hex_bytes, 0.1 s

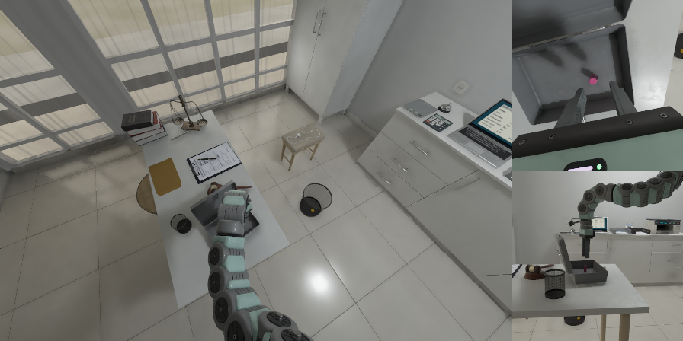R -75 912 291, 0 100 0, 78 1 62, 44. Base. Camera 1763, 0 84 54, 100 0 0

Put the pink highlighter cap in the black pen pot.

8008008008008008009A18078317FF
